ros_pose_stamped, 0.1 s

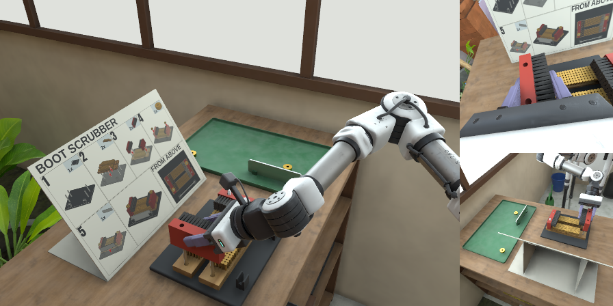R 781 149 132, 82 10 -57, 11 -99 0, 52. Base. Camera 373 601 729, 48 -68 -55, -82 -57 -2
pose: {position: {x: 0.7809, y: 0.1493, z: 0.1323}, orientation: {x: -0.883, y: -0.049, z: -0.465, w: 0.028}}
gripper: {position: 0.0517}
base: {forward: 0.0000, left: 0.0000, turn_left: 0.000}

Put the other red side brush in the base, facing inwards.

pose: {position: {x: 0.7809, y: 0.1493, z: 0.1223}, orientation: {x: -0.883, y: -0.049, z: -0.466, w: 0.028}}
gripper: {position: 0.0417}
base: {forward: 0.0002, left: -0.0001, turn_left: 0.000}
